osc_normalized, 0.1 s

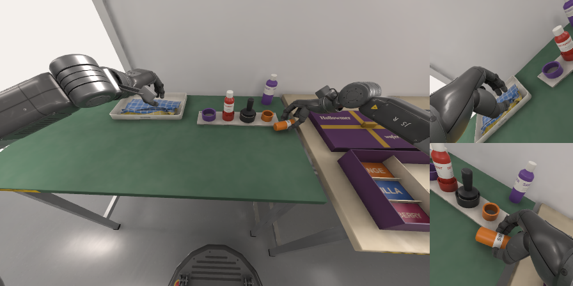R 606 -280 882, -8 34 -94, 97 23 0, 28, tips 15 23 124, 24 67 125, 6 66 125, -10 42 57, -22 41 51. L 569 207 1012, 41 0 -91, -89 22 -40, 17, tips 15 -31 124, 24 -63 125, 6 -63 125, -10 -40 66, -21 -39 59. Base. Camera 153 1 1272, 66 2 -75, 3 -100 -1

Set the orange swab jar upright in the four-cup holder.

[-0.016, 0.036, 0.044, -0.098, -0.027, 0.000, 0.72, 0.000, 0.000, 0.000, 0.000, 0.000, 0.000, 0.000, 0.000, 0.000, 0.000, 0.000, 0.000, 0.000, 0.000, 0.000, -0.002, 0.002, 0.001, 0.000, 0.000, 0.000, 0.64, 0.000, 0.000, 0.000, 0.000, 0.000, 0.000, 0.000, 0.000, 0.000, 0.000, 0.000, 0.000, 0.000, 0.000, 0.000, 0.000, 0.000, 0.000]
